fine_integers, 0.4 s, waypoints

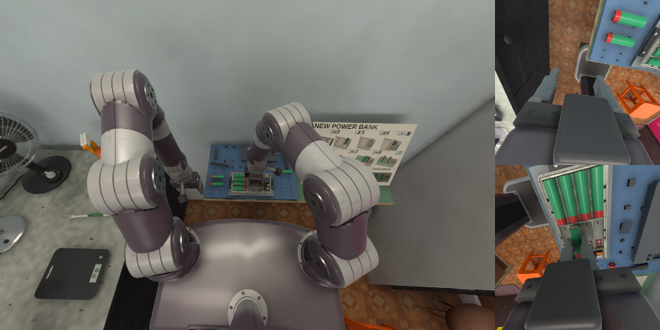R 381 -20 943, 0 0 -100, 100 -1 0, 17. L 315 242 985, 0 0 -100, 0 -100 0, 70. Base. Camera 9 4 1732, 50 1 -86, 3 -100 0
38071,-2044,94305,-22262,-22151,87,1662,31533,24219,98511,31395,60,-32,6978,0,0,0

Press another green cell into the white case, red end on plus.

38125,-2090,93381,-22205,-22288,8,844,31542,24203,98508,31401,61,-35,6978,14,-18,-1
